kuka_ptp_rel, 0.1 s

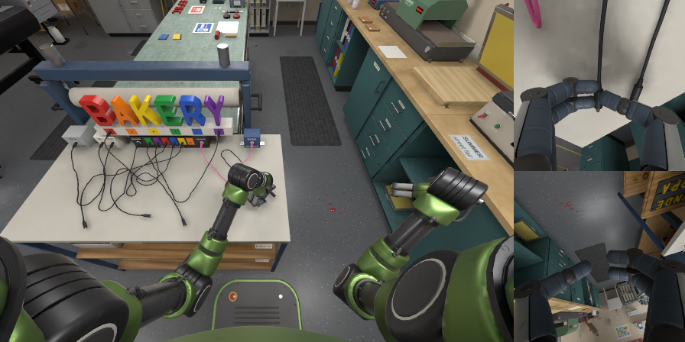R joints 43 7 134 -11 -104 -120, 423 -487 155, 49 11 -86, 11 98 19, 18, tips 0 -18 130, 12 17 130, -12 17 130. L joints -27 5 112 18 -81 161, 466 -24 17, -4 -4 -100, 63 -77 0, 2, tips 0 8 125, 12 -10 130, -12 -11 130. Torso joints 565. Base. Head 0 55. Camera 105 -2 740, 57 0 -82, 0 -100 0

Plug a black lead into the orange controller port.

R: GRIP(18.0)
L: PTP_REL {A1 -0.32, A2 1.42, A3 1.77, A4 0.31, A5 -3.11, A6 -2.37}
L: GRIP(0.0)
